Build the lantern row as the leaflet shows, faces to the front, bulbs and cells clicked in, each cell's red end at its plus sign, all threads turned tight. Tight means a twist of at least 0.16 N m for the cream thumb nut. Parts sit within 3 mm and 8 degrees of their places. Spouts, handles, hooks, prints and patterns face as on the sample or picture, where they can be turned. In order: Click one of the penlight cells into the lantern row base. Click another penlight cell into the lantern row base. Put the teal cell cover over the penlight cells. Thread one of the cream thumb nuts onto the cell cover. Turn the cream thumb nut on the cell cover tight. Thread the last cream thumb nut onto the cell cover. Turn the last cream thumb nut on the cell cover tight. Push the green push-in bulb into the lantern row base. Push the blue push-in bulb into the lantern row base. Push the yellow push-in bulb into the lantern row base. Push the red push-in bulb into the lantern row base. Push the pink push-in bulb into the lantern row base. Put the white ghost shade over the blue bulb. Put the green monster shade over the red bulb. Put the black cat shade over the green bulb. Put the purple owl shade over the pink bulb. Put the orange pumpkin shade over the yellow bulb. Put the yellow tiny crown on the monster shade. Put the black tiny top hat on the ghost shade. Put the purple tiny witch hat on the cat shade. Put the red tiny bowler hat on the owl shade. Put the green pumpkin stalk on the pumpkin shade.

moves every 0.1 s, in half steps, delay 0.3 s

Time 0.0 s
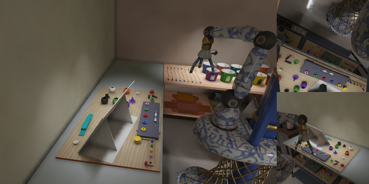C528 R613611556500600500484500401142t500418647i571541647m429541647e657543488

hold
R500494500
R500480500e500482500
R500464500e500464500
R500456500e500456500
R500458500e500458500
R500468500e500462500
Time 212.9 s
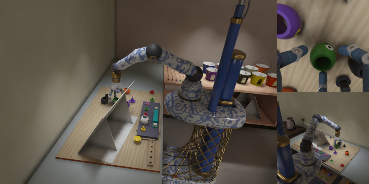C528 R467681564499600501404499526063t500460646i535520646m466520646e525576525

R500500500
Rt500502500i498499500m502499500
Rt500504500i496498500m504498500
Rt500504500
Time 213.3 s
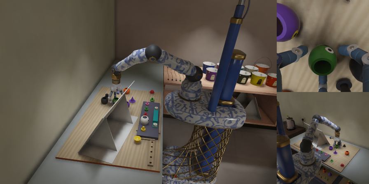C528 R467683564499600501404499526063t500460646i535520646m466520646e525577525

Rt500504500i496498500m504498500
Rt500504500i496498500m503498500
Rt500504500i496498500m503498500
Rt500501500i499499500m501499500
Rt500503499i495497498m505497498
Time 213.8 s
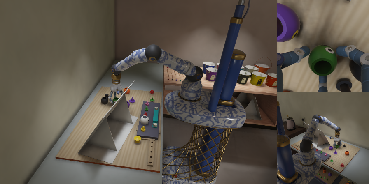C528 R467683564499600501404499526055t500465646i531518646m470518646e525576525

Rt500507498i491494497m510494497
Rt500508498i490494497m510494497
hold
Ri491496497
hold
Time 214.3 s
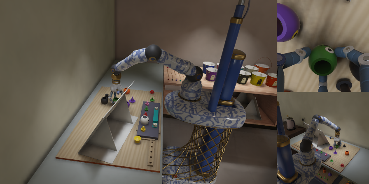C528 R467683564499600501404499526049t500467646i528516646m472516646e525576525

hold
R502482501
R506464500500496500500
R521452498500482500500
R540448497498468499500
R561450490498454499500
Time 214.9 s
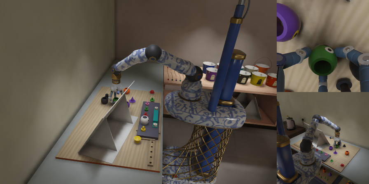C528 R467680564499600501403499526048t500468646i528516646m472516646e527574525

R577458484500444500500e557430495
R585472478500440500500e561434496
R590484469501438498500
R585492457501438498500
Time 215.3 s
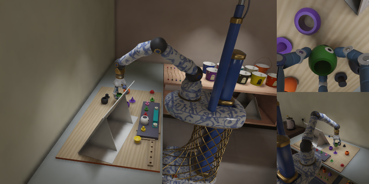C528 R475671563498600500400498505048t500468646i528516646m472516646e533563526

R578496445499438498500
R571494433499440498500
R562492426501440498500
R558492421501438498500
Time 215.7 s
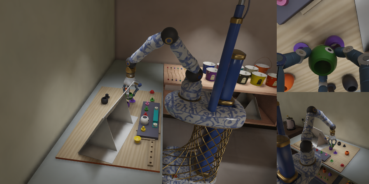C528 R493667557498600500408498460048t500468646i528516646m472516646e547550526

R554492418501440498500
R550490417498442499500e549480489
R548490418498444499500
R541492428501450498500
